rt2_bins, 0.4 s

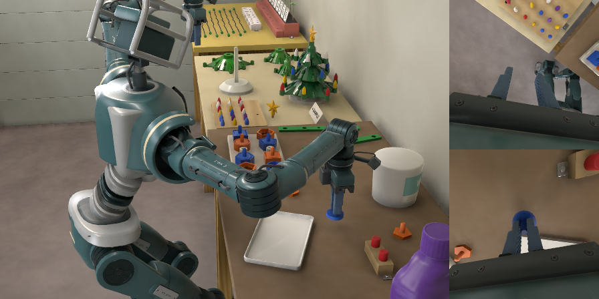R 384 -432 67, 1 0 -100, -34 -94 0, 12. L 379 443 283, -1 0 -100, 0 -100 0, 40. Base. Camera -409 -1443 862, 39 81 -45, 90 -44 -1

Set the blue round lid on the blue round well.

0 128 200 144 128 128 128 234 128 128 128 128 128 128 162 128 128 128
